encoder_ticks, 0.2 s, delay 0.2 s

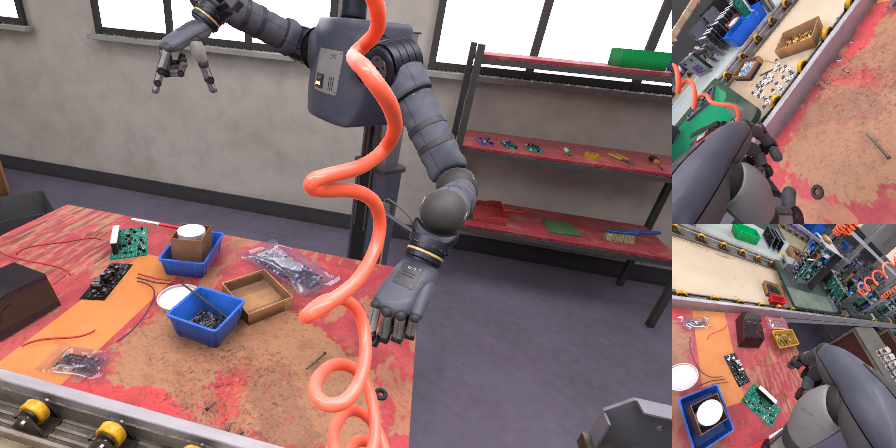R joints 111 5 -92 90 -106 87 -94, 530 90 1180, 0 0 -100, 100 0 0, 72, tips 15 -12 123, 15 105 124, 6 44 75, -10 40 66, -22 39 60. L joints -13 41 44 89 48 -69 -12, 376 653 885, -1 0 -100, -93 -36 1, 19, tips 17 -23 107, 17 -71 108, 6 -43 74, -10 -40 66, -22 -39 60. Torso joints 753. Camera 733 1003 1330, -50 -73 -45, -84 53 8
3306,2102,1003,3074,837,3037,980,72,15,-12,123,15,105,124,6,44,75,-10,40,66,-22,39,60,1896,2514,2543,3059,2591,1262,1906,19,17,-23,107,17,-71,108,6,-43,74,-10,-40,66,-22,-39,60,753

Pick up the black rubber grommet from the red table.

3306,2102,1003,3074,838,3037,980,72,15,-12,123,16,106,124,6,44,75,-11,40,67,-21,39,60,1920,2477,2503,2951,2574,1373,1847,19,17,-23,107,17,-71,108,6,-43,75,-10,-40,65,-22,-39,60,753
